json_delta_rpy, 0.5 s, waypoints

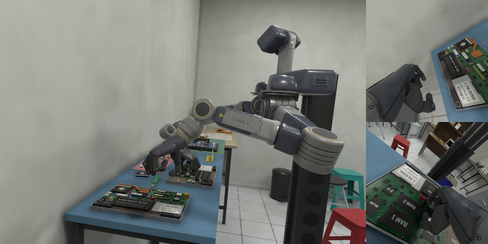R 418 -77 13, -4 -4 -100, -100 -1 4, 12, tips 17 28 107, 18 65 108, 6 44 65, -10 41 58, -22 41 52. L 434 429 152, 0 0 -100, -98 -20 0, 23, tips 16 -20 107, 16 -73 108, 7 -44 74, -10 -40 66, -21 -39 59. Base. Camera 260 1132 404, 17 -98 -11, -98 -18 7

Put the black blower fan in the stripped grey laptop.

{"right": {"position": {"x": -0.2, "y": 0.6, "z": 9.5}, "grip": 0.15, "thumb": {"thumb_x": 0.0, "thumb_y": -1.8, "thumb_z": -0.3}, "index": {"index_x": 0.1, "index_y": 2.1, "index_z": 0.0}, "middle": {"middle_x": 0.0, "middle_y": -0.4, "middle_z": 9.5}, "ring": {"ring_x": 0.0, "ring_y": -1.0, "ring_z": 6.4}, "little": {"little_x": 0.7, "little_y": -1.9, "little_z": 5.6}}, "left": {"position": {"x": 0.0, "y": 0.1, "z": -0.1}, "thumb": {"thumb_x": -0.1, "thumb_y": -0.1, "thumb_z": 0.0}, "index": {"index_x": 0.0, "index_y": 0.3, "index_z": 0.0}, "middle": {"middle_x": 0.0, "middle_y": 0.0, "middle_z": -0.5}, "ring": {"ring_x": 0.0, "ring_y": -0.1, "ring_z": 0.1}, "little": {"little_x": 0.2, "little_y": 0.0, "little_z": 0.0}}, "base": {"forward": -0.1, "left": 0.0, "turn_left": 0.0}}
